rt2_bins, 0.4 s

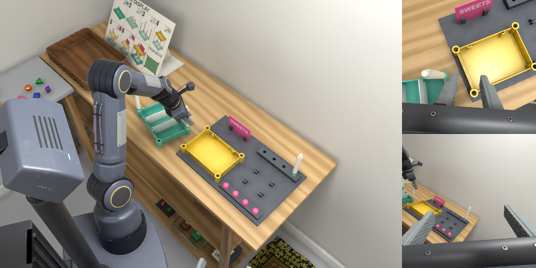R 300 -157 447, 60 80 -7, 74 -52 43, 110. L 377 512 183, 46 2 -89, 3 -100 -1, 34. Base. Camera 174 -429 1327, 16 59 -79, 97 -26 0

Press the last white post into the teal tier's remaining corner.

0 129 128 128 128 128 128 0 192 85 137 128 128 102 177 128 128 128
